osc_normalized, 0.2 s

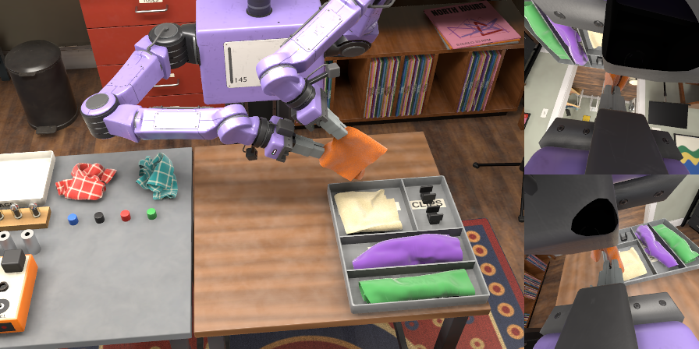R 447 102 187, 9 92 -39, 100 -10 0, 2. L 452 148 248, 7 66 -75, -100 10 0, 4. Base. Camera 1461 -80 1177, -69 4 -72, 8 100 -2

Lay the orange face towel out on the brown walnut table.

[-0.004, -0.003, -0.003, 0.015, -0.005, 0.008, 0.93, 0.004, -0.013, 0.002, 0.026, -0.004, 0.007, 0.92, 0.000, 0.000, 0.000]
